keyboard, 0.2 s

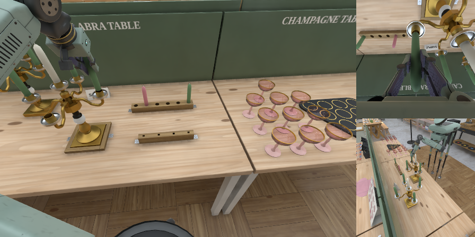R -299 261 514, -8 85 53, -99 -3 -9, 20. Base. Camera 1353, 0 70 71, 100 0 0

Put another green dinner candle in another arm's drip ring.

> f5 x20
